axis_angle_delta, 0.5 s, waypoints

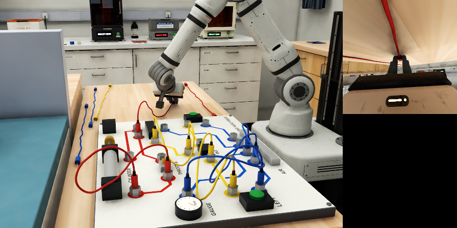R 440 -246 20, -33 -68 -65, 90 -44 0, 12. Base. Camera 701 1074 402, -18 -93 -31, -98 19 0

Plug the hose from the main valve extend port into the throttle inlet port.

position: 3.7 14.5 11.3; rotation: 0.93 -0.35 0.09 21.3; gripper: 0.0
base: 0.0 0.0 0.0
